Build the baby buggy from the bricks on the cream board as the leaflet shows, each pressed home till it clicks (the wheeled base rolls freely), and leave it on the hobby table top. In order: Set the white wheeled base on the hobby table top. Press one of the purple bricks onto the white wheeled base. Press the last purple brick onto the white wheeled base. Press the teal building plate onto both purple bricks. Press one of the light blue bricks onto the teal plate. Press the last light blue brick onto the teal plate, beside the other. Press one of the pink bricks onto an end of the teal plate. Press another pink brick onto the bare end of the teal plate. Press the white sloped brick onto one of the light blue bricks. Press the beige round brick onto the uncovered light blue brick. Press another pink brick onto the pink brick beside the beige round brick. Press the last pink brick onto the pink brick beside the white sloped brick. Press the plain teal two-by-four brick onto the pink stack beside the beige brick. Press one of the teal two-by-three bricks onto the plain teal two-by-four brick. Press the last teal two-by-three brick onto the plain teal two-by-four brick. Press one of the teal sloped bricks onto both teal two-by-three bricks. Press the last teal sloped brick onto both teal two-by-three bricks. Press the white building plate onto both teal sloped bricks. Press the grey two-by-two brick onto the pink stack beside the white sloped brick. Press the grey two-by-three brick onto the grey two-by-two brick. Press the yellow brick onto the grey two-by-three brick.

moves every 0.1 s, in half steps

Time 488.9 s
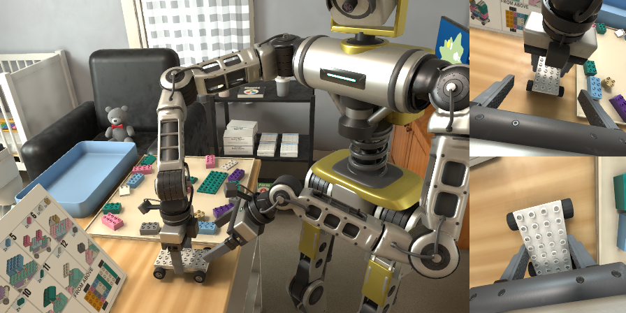C528 R459664424500600501518499598063e460575487 L478645421424564513518500598110e584628386

R499512498 L500500500
R499508503
hold
hold
hold
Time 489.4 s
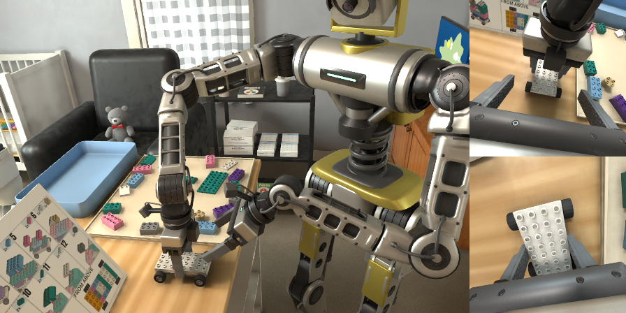C528 R459666424500600500518500598063e460576487 L478645421424564513518500598110e584628386

R501502502500500500515
hold
hold
hold
R500490500 L500508500
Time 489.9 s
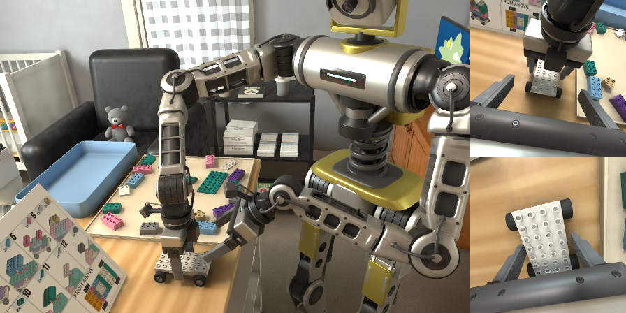C528 R459666424500600500518500598078e460576487 L478645421424564513518500598110e584628386

R500466500e494472502 L500526500
R504452511500506500500e491466516 L500548500
R516460539500520500500 L497566499
R526480561500532500500 L492570501
R530492570500534500500 L484560504
